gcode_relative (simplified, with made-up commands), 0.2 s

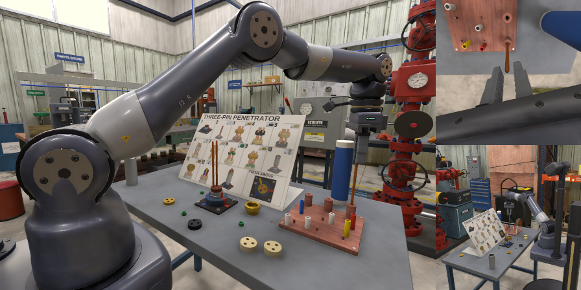R 605 -328 186, 0 0 -100, 96 27 0, 18. Base. Camera -39 -364 319, 76 62 -18, 63 -78 -1

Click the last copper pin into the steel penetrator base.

G91 G1 X0.0 Y-0.2 Z-12.4
